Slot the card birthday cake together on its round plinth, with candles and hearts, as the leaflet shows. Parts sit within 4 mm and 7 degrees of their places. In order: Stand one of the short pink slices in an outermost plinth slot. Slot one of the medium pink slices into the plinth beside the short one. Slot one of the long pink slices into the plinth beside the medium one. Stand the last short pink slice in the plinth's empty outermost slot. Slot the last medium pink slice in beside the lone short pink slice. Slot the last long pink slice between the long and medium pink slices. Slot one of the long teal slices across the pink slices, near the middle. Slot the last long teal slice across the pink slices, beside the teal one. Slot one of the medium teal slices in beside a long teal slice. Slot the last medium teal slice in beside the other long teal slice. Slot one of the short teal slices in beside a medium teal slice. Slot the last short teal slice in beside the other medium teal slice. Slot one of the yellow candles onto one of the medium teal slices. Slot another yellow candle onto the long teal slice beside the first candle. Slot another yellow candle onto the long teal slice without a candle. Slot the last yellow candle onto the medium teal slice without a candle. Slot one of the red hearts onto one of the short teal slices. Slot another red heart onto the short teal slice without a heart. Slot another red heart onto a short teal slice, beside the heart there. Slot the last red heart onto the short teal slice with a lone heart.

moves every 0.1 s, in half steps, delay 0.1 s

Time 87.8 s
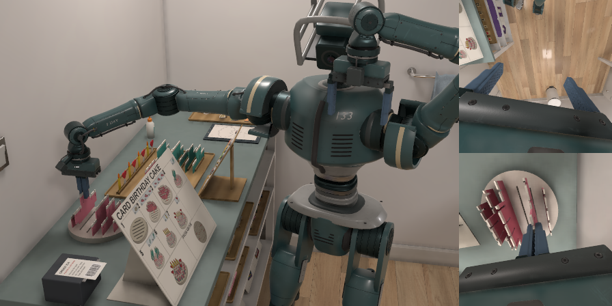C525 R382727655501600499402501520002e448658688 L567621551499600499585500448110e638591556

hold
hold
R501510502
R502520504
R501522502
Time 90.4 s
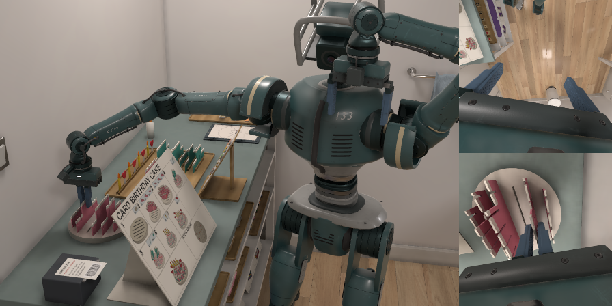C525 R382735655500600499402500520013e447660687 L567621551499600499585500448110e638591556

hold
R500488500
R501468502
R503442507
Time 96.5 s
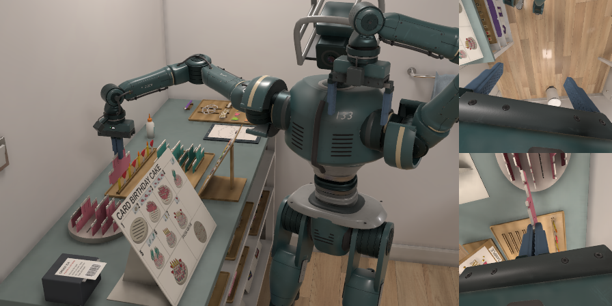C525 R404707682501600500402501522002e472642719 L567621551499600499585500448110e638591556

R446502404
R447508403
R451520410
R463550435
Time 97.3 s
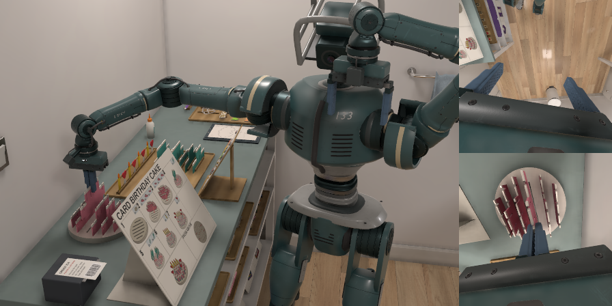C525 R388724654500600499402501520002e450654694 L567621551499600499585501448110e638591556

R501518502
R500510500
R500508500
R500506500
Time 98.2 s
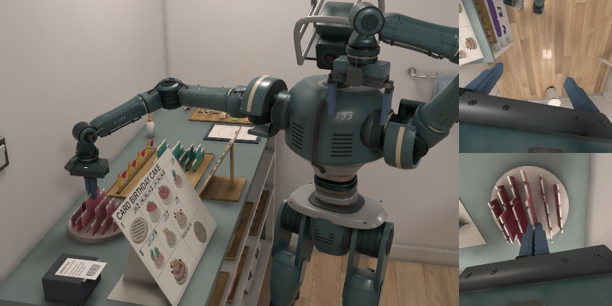C525 R388727654500600499402500520002e450654694 L567621551499600499585500448110e638591556

R502524499
R500520500
R500518500
R500518500
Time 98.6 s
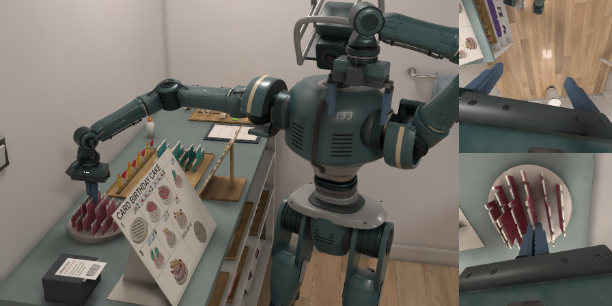C525 R389732654500600499402500520002e450655693 L567621551499600499585500448110e638591556

R500518500
R500516500
R500510500
hold
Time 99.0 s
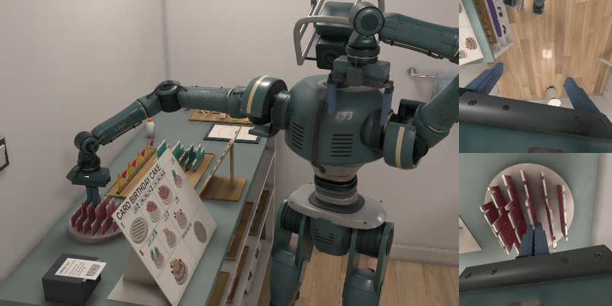C525 R389735654500600499402500520002e449656692 L567621551499600499585500448110e638591556

hold
hold
R498502501
hold
hold
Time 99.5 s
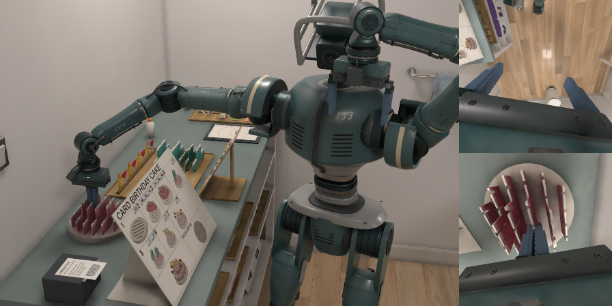C525 R388735654500600499402501520002e449656692 L568621551499600499585501448110e638591556

R500502500
R500500500
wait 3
R500500500500500500511
hold
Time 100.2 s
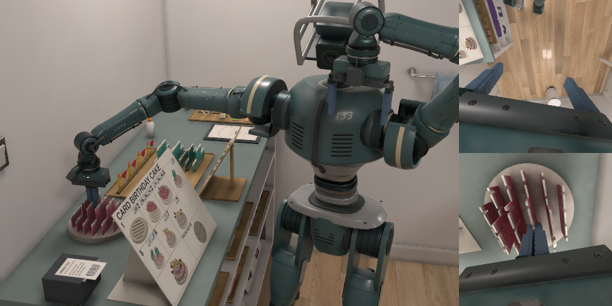C525 R388735654500600499402500520002e449656692 L567621551499600499585501448110e638591556

hold
hold
R500496500
R500476500
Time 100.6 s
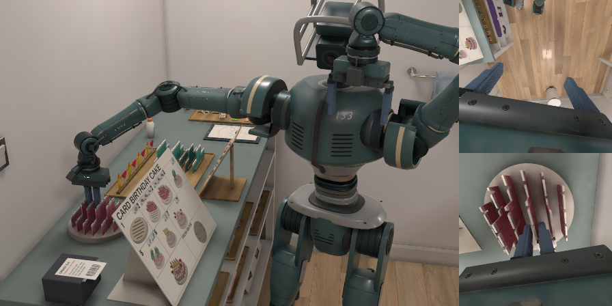C525 R388735654500600499402501520013e449656692 L567621551499600499585500448110e638591556

R500448500
R500420500
R502402504
R507396517502498499500
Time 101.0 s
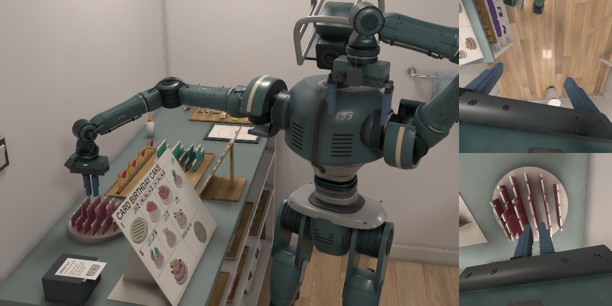C525 R388722654500600499402500520013e450654694 L567621551499600499585500448110e638591556

R512400534502494499500
R518412558500490500500
R526424576499488498500
R531438587499486498500
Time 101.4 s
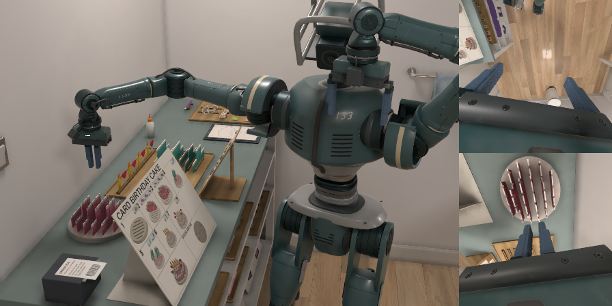C525 R392702663500600500401500515013e455649702 L567621551499600500585500448110e638591556

R533454592499486498500e550480557
R533480597502484499500
R534508601502484499500
R534532601502484499500
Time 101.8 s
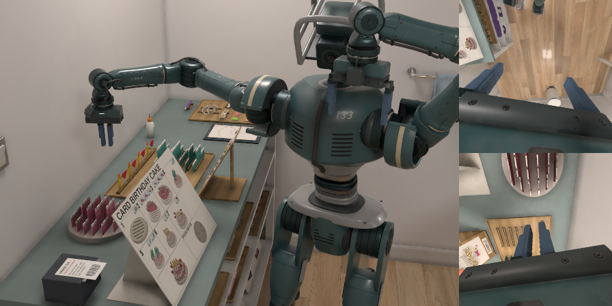C525 R399694684500600500400500503013e465644714 L567621551499600499585500448110e639591556

R533546597499482498500
R531554587499484498500e544502531
R526554576500486500500e537508525
R519544555500490500500
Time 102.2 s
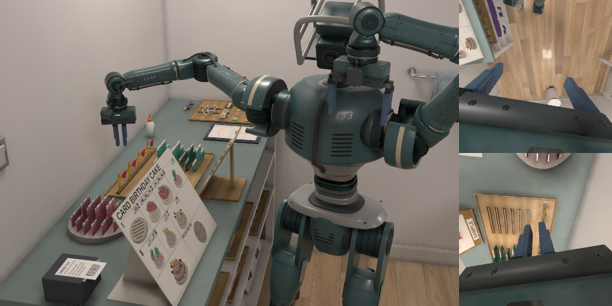C525 R406706705500600500401500490013e478642724 L567621551499600500585501448110e639591556

R513530536502494499500
R505514517
R502504506
hold
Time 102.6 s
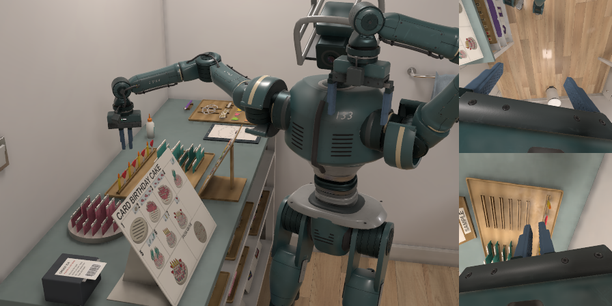C525 R408710710501600500401501487013e480642725 L567621551499600499585501448110e638591556

hold
B500500499
B499499490
B497499474
B495498457
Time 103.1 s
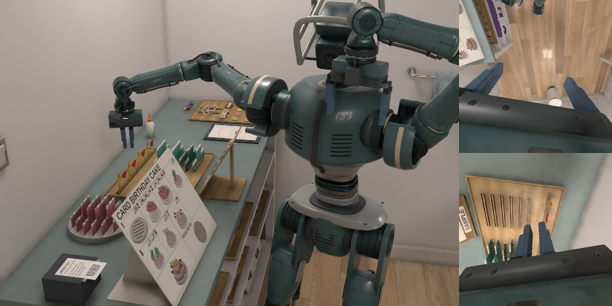C525 R409710714501600501401501489013e481642726 L566621551499600500584501446110e638591555

B494497444
B494496436
B494497434
B493497436
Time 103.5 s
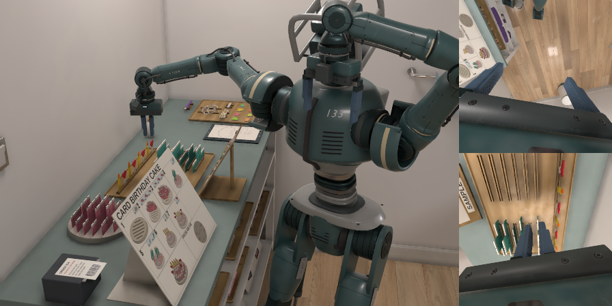C525 R425710744501600500400501507013e496642742 L551621557499600500574500432110e624591549

B494497444
B496497457
B497499473
B499500489
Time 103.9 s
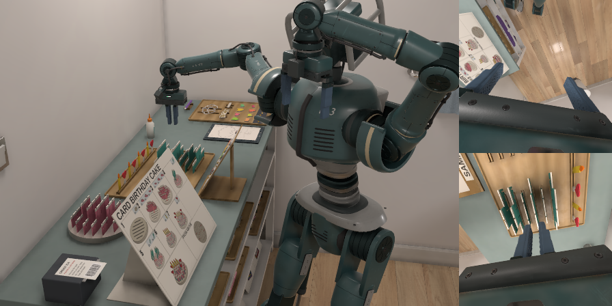C525 R443710768501600500402501522013e515642757 L539621564499600500563500422110e608591545

hold
hold
R499502501500500500500
hold
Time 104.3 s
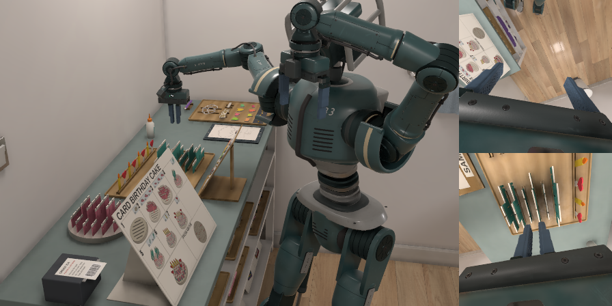C525 R444710769501600500403501522013e517642758 L538621564499600500562500421110e607591544

R500500500
hold
hold
hold
R497522500
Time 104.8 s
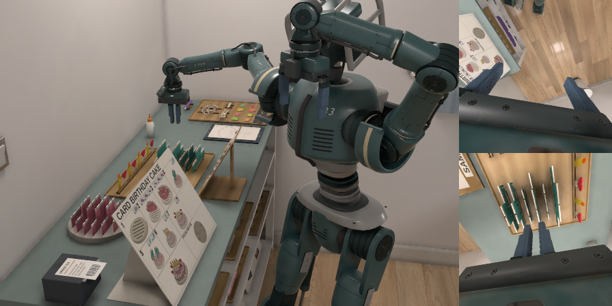C525 R444710769501600500403501523013e517642758 L538621564499600500562500421110e607591544

R496546498
R496568498
R499578501
R500568500
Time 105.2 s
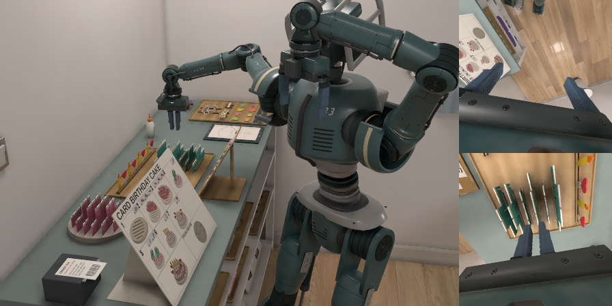C525 R443721769501600500403501523013e513645757 L538621564499600500562501421110e607591544

R500548500500498503500
R501530499e496514501
R503516500500500500500
R501506501
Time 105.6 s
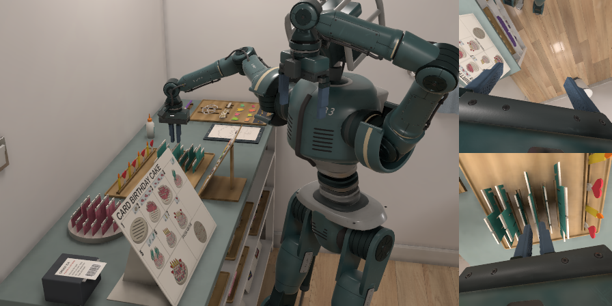C525 R443731769500600500402500522013e512647757 L538621564499600500562501421110e607591544

hold
hold
R499510499
R499520499
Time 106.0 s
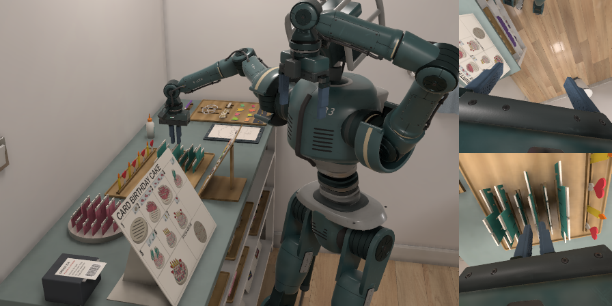C525 R443731769500600500402500522013e512647757 L538621564499600500562501421110e607591544

R497530500
R499532501
R501526499499500501500
R503516500
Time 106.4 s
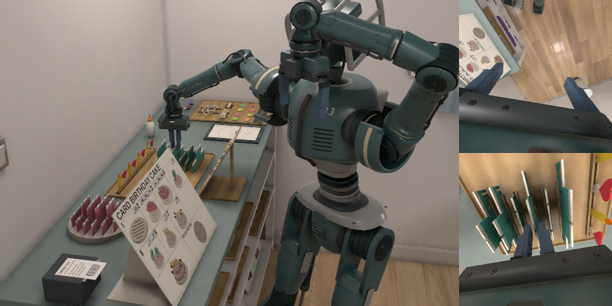C525 R443737769500600500402500522013e509649757 L538621564499600500562501421110e607591544

R500508500
hold
hold
R500500500500500500487
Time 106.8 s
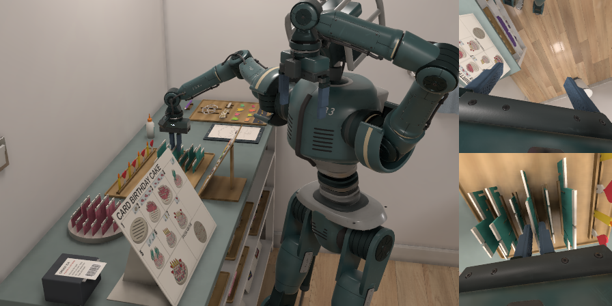C525 R443739769500600499402500522013e509649757 L538621564499600500562501421110e607591544

hold
hold
hold
hold
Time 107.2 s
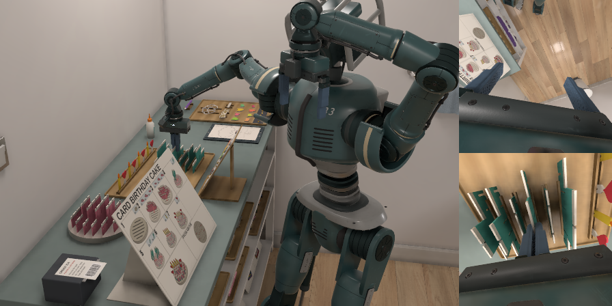C525 R443739769500600499402500522003e509649757 L538621564499600500562501421110e607591544

hold
R500484500
R500464500
R500440500e524486505
R500420500e527482505
